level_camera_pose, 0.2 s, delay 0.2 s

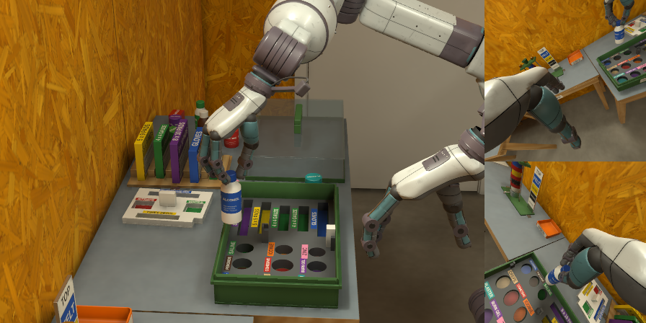R -37 690 1365, 0 100 1, -92 0 -39, 14, tips 22 40 153, 30 74 154, 6 76 154. L 256 640 1019, 0 100 0, 100 0 5, 119, tips 21 14 152, 30 -130 154, 6 -130 154. Base. Camera 913, -1 44 90, 100 2 0
R491673591500600501408500461014t500500500i500500500m500500500 L564660505500600500600500505119t500500500i500500500m500500500 B500500500

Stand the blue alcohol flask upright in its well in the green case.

R494682572499600501409500459000t502512497i499493498m500495498
